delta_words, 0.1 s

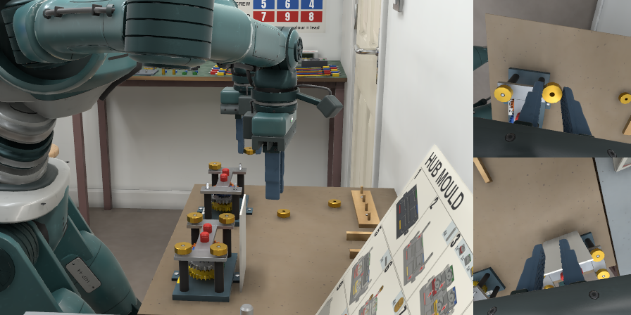R 55 334 970, 0 100 0, -23 0 -97, 21. L 25 376 1349, 1 100 0, 99 -1 -16, 25. Base. Camera 485, 0 28 96, 100 1 0

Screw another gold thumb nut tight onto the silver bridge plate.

R down 1 L left 9 up 1 near 10 ccw 27 close 24 B500500500
